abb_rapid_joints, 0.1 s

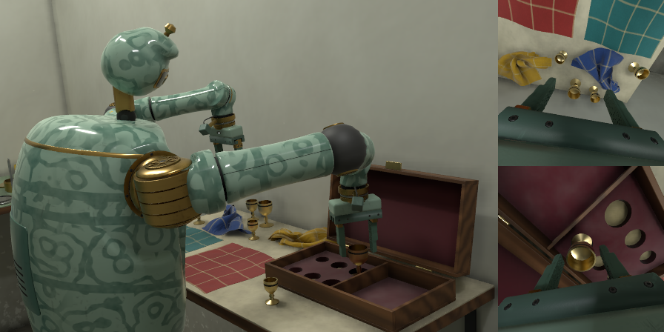R joints 108 15 -113 74 127 -86 10, 578 -89 81, 2 -2 -100, -95 32 -2, 62. L joints 120 68 -100 97 132 -113 76, 507 412 214, 9 2 -100, -18 98 0, 84. Torso joints 264. Base. Camera -231 -1178 586, 44 87 -21, 88 -46 -8
T_ROB_R: MoveAbsJ [108.4,15.1,-113.2,74.3,126.8,-85.6,9.8], vmax, fine, tool0;
T_ROB_R: g_MoveTo 62.3;
T_ROB_L: MoveAbsJ [119.7,68.1,-100.0,97.0,132.0,-113.4,76.2], vmax, fine, tool0;
T_ROB_L: g_MoveTo 84.0;
Set_torso [264.3];
Set_base [0.0,0.0,0.0];

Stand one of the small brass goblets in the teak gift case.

T_ROB_R: MoveAbsJ [111.5,16.2,-112.6,77.4,129.2,-87.9,12.1], vmax, fine, tool0;
Set_base [0.0,0.2,0.0];
